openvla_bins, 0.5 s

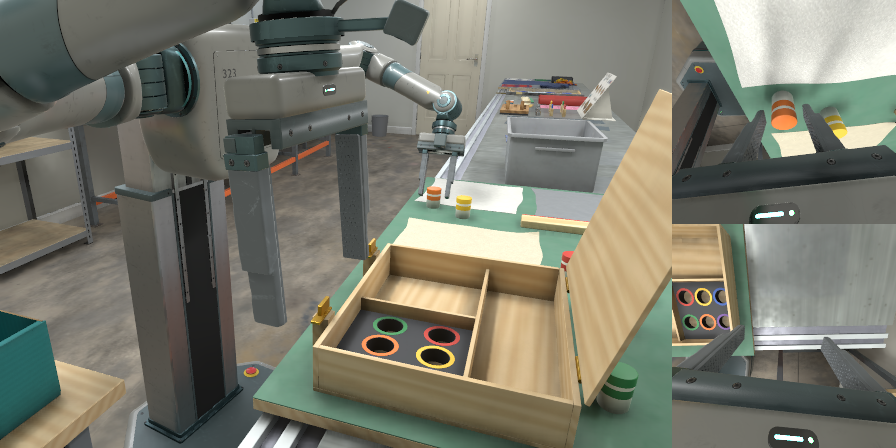R -15 42 433, 7 95 30, -49 30 -82, 128. L 275 -89 1416, -18 97 -14, 94 13 -31, 62. Base. Camera 447, 1 -94 -35

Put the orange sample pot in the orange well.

128 128 128 128 128 128 255 129 128 127 128 128 129 115 128 128 128
